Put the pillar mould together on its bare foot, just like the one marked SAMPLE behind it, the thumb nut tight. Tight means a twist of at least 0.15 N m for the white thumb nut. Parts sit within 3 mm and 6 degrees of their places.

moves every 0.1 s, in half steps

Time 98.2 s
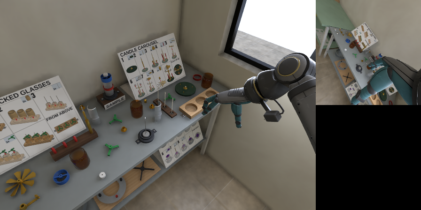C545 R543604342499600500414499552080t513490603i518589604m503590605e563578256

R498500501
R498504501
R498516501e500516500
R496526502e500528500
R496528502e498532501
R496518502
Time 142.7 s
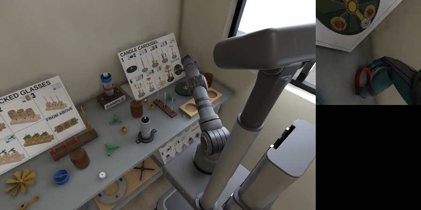C545 R566701522540591488528500596053t513506605i518571605m503571605e543642425

R500476500t500517499
R500462500
R500454500
R500462500
hold
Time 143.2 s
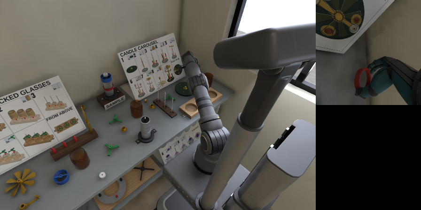C545 R566694522540591488528500596052t513505605i518570605m503570605e544640424

hold
hold
R500498500
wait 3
R499500498
hold
hold
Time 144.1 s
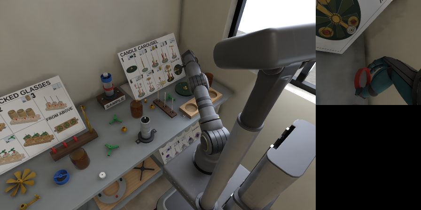C545 R566693522540591488528500596052t513505605i518570605m503570605e544639424

hold
R482486484
R465474469
R441458446
R428450430500498500500
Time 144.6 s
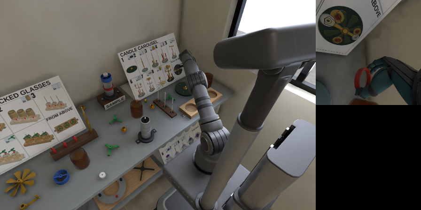C545 R560689517540591489527500596052t513505605i518570605m503570605e541634420

R418444417
R415444410500496500500
R414446405498494501500
R414448405497494499500
R415448403497494499500
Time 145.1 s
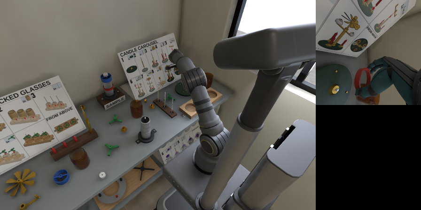C545 R543678499541591490524500597052t513505605i518570605m503570605e534618404

R415450403499494498500
R414452401500494500500
R414454401498494501500
R416456400498494501500
R416458400
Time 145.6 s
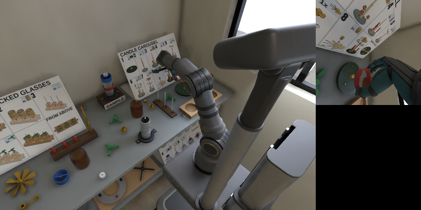C545 R527670481541591492520499598052t513505605i518570605m503570605e534608388

R417460397500496500500t501518499i499488499m501494500
R419462396499496498500
R419464394
R421466393497496499500
R424468389
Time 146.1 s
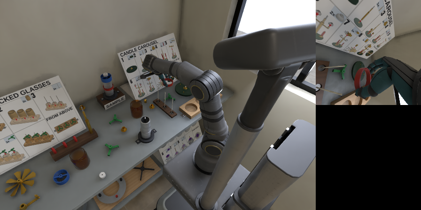C545 R511663460541591494517499599052t513505605i518570605m504570606e539604378

R427470387498498501500
R432470384500498500500
R436472382500498500500
R439474379
R442474377498498501500
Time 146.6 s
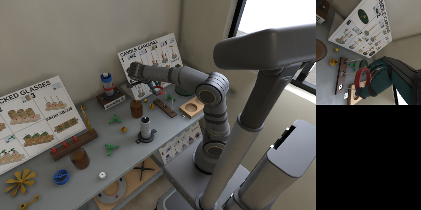C545 R496657434541591495514499599052t513505605i518570605m504570606e542602372

R446478375498496501500
R449482373
R451492372499494498500
R454504374499492498500
R461528387499490498500
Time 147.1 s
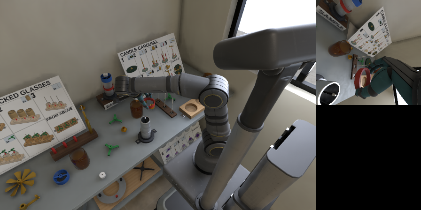C545 R487655411541591496511499599052t513505605i518570605m504570606e543602368

R469550405498488501500
R480560438498488501500
R489558467498490501500
R496540489498492501500
hold
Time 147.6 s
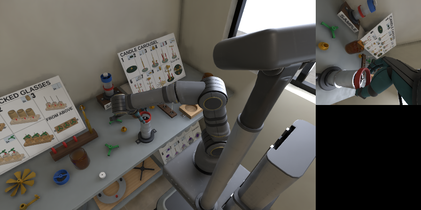C545 R482665398541591499503500600052t513505605i518570605m504570606e541602366

hold
R501502502
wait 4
R500498504
hold
hold
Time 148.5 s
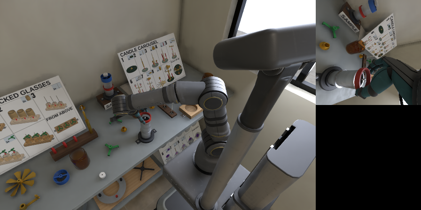C545 R482666399541591499502500600052t513505605i518570605m504570606e541602366

R502500504
hold
Rt502518499i499488499m500494499
hold
R500502500501500497500
R500506500502500495500
R500512500501500493500
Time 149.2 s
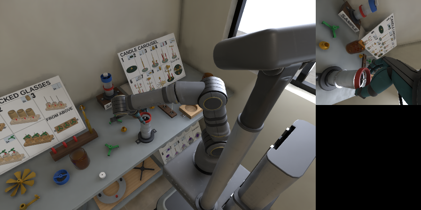C545 R483666399542591499502500600052t513505605i517570605m503570605e540602366

R500518500
R500526500
R501538502
R501548502
R501554502
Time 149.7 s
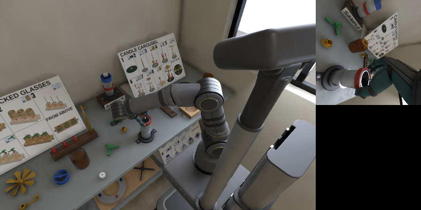C545 R483672399544590499502500600052t514505605i517570605m503570605e537603366

R501554502
R501554502
R503552501
R501546502t500518499
R501536502
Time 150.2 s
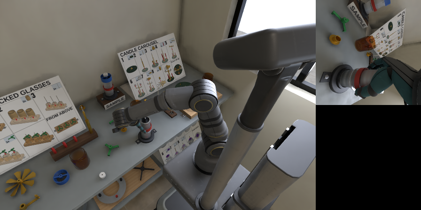C545 R483683399544590499502500600052t514505605i517570605m503570605e533604366

hold
hold
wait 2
Rt500514499i500491499m501495499
Rt500505500i500497500m500498500
Rt500499500i500501500m500501500
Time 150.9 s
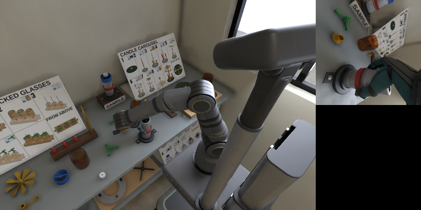C545 R482685399544590499502500600053t513505605i518570605m504570605e532605366

Rt500499500i500501500
Rt500498500i500502500m500502500
Rt500498500i500502500m500503500
Rt500495500i500507500m500507500
Rt500492500i500511500m500511500
Rt500495500i500509500
hold
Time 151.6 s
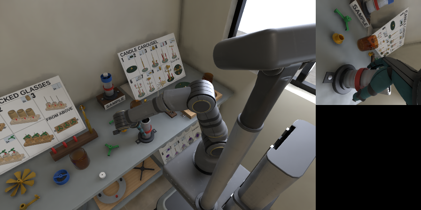C545 R482685399544590499502500600074t513495605i518582605m503582606e532605366

R501496502
R501476502
R501452502
R501428502
R501414502
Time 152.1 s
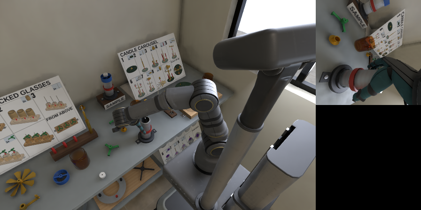C545 R482680399544590499502500600075t513496605i518583605m503583606e535604366

R501408502
R501408502
R501416502
R501430502
R501454502
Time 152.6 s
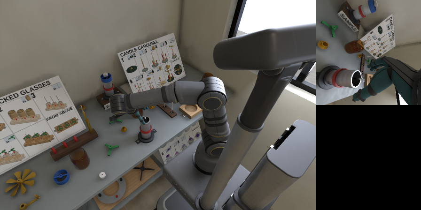C545 R482662398544590499502500600075t513496605i518583605m503583606e540602366

hold
R501490502
hold
hold
hold
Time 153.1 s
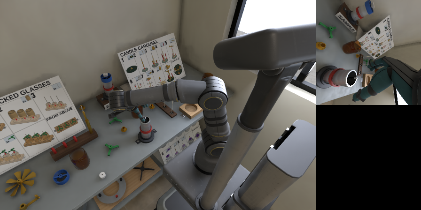C545 R483659398544590499502500600075t513496605i518583605m503583606e541602366

B498503500
B494513500
B488527500
B482540500
B477548500
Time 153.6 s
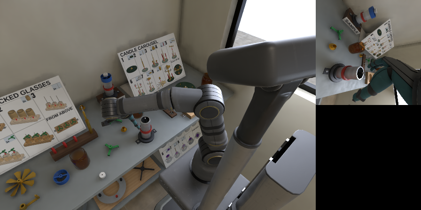C545 R478659389544590499502500600075t513496605i518583605m503583606e536602356

B476552501
B477550501
B480544500
B484534500
B490521500
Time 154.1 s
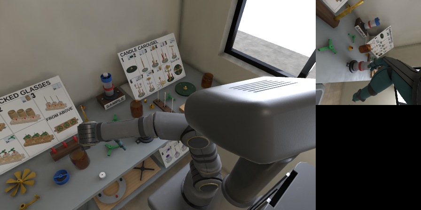C545 R466659362544590500502499600075t513496605i518583605m503583606e525602332

hold
hold
hold
hold
R477504492499492503500
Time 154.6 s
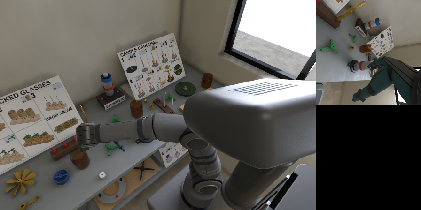C545 R465659362544590499502500600075t513496605i518583605m503583606e524602330

R455508488499484507500
R429512477499474514500
R412514473499466519500
R405516467497460520500
R405516467495458521500
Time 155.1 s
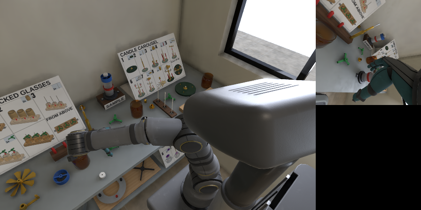C545 R450662357535594507482500598075t513496605i518583605m503583606e519603329

R402516467495456521500
R402516467493456520500
R397518465493454517500
R395520466492454515500
R392524465492454515500
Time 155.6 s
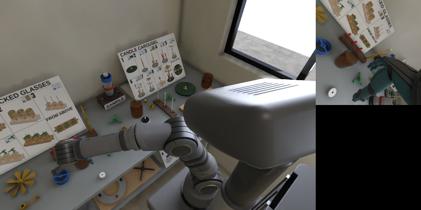C545 R431665351522597511456500590075t513496605i518583605m503583606e512606328

R393528467492454514500
R395534471490454515500
R400542475488454516500
R407554480486456517500
R414566485484458518500
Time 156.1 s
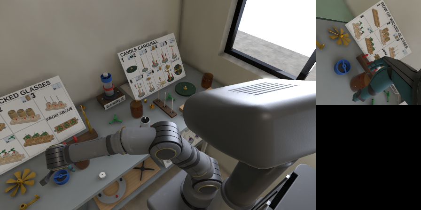C545 R410673345510599509430500572075t513496605i518583605m503583606e503612329

R424578489484460516500
R433584493483464514500
R446578497487472509500
R459564500490480507500
R475540500496488505500
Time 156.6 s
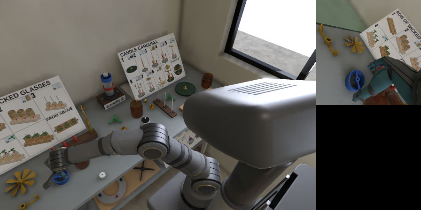C545 R396689343501600501415500553075t513496605i518583605m503583606e495619332

hold
hold
R501502502
hold
hold
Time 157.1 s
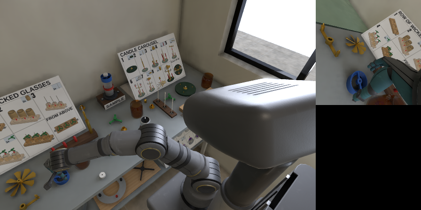C545 R395691343500600500414500552075t513496605i518583605m503583606e494620333

R501510502
R501522502
R501534502
R501538502
R501536502498500501500
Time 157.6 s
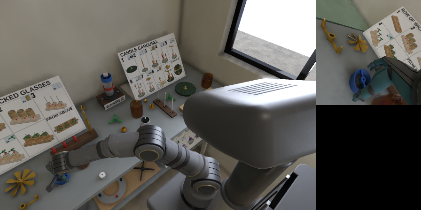C545 R395695343500600500414500552075t513496605i518583605m503583606e492621333

R501532502
R501522502
hold
R501502502
Rt500503500i500498500m500498500
Rt500505500i500495500m500496500
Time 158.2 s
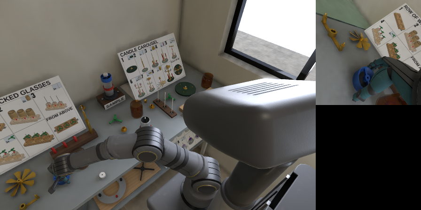C545 R395700343500600500414500552074t513496605i518583605m503583606e491622332

hold
Rt500504500i500496500m500496500
Rt500504500i500496500m500496500
Rt500504500i500496500m500496500
Rt500504500i500496500m500495500
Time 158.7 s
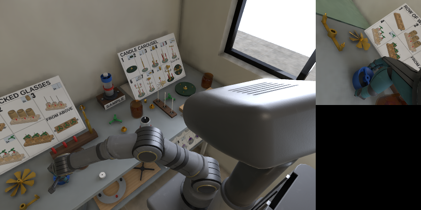C545 R395700343500600500414500552060t513503605i518575605m504577606e491622332

Rt500504500i500496500m500495500
Rt500504500i500495500m500495500
Rt500499500i500501500m500495500
Rt500502500i500499500m500499500
Rt500509500i500495500m500498499
Rt500517499i500490500m500497499
Rt501518499i500490500m500495499
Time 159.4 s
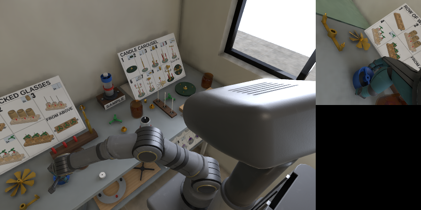C545 R395700343500600500414500552054t513506605i518572605m503572605e491622332

R501496502t501518498i499489499m500493499
R501486502
R501474502i499488499
R501460502
R501456502
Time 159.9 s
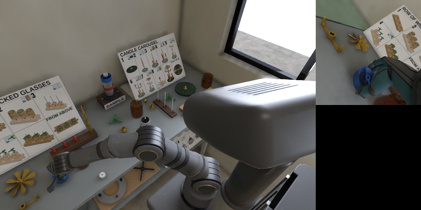C545 R395697343500600500414500552052t513507605i518572605m503572605e492621333

R501464502
hold
hold
hold
hold
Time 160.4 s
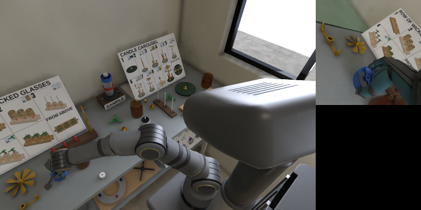C545 R395692343500600500414500552052t513507605i518572605m503572605e493620333

R511478492
R524456482500498500500
R543426474500494500500
R561408478500492500500
R576398493500492500500
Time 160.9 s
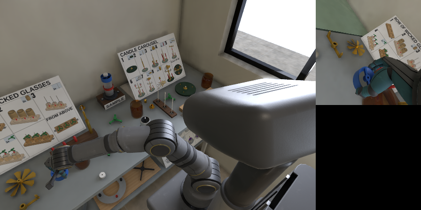C545 R401681339499600500413499549052t513507605i518572605m503572605e500614332

R586400512499492498500
R594410535499492498500
R599422553499490498500
R603436567499490498500
R604446578499490498500
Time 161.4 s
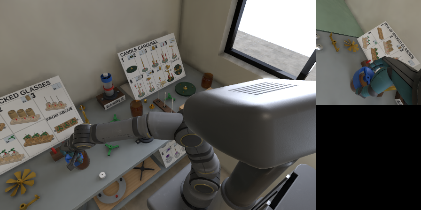C545 R420665347499600499410500544052t513507605i518572605m503572605e520603333

R605454584499492498500
R604458587500492500500
R605462589500490500500
R605466589500488500500
R605468589499488498500
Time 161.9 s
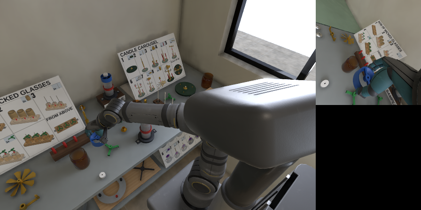C545 R439657362499600499407499538052t513507605i518572605m503572605e538600330

R603468589499488498500
R603468589499486498500
R605468589500486500500
R605472589500484500500
R607480588500484500500
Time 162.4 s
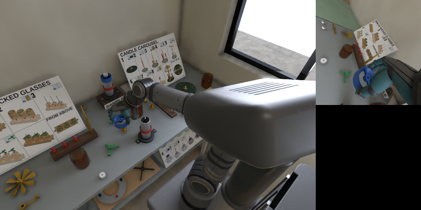C545 R462651381499600499404499528052t513507605i518572605m503572605e548600327

R605494589499482498500
R603512585499480498500
R590540574499478498500
R573564558500480500500
R549572539500484500500
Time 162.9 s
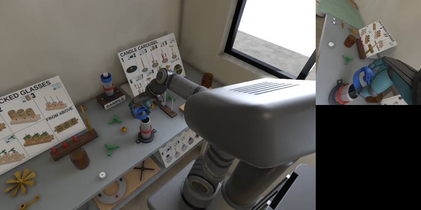C545 R481657396499600498401499515052t513507605i518572605m503572605e548600330

R529564523500490500500
R513544511
hold
hold
hold
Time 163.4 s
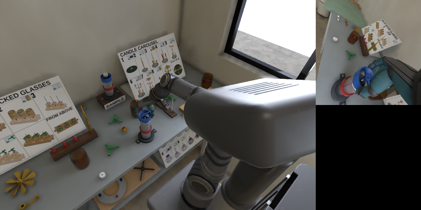C545 R483664398499600498401500512052t513507605i518572605m503572605e545600332

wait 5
R500500500
hold
hold
Rt500517498i500489499
hold
hold
R501504502500498500500
